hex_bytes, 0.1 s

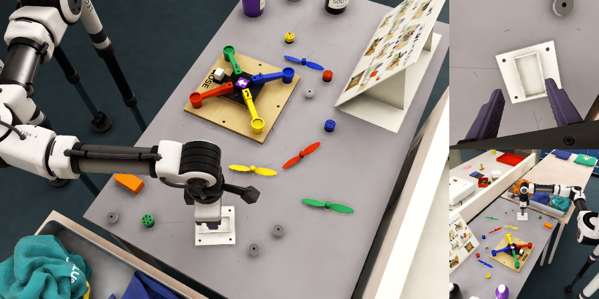R -82 831 315, 0 100 1, -1 1 -100, 52. Base. Camera 896, -6 87 49, 100 7 0

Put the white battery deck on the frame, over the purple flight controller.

7F58218277FA8047EE879800800800
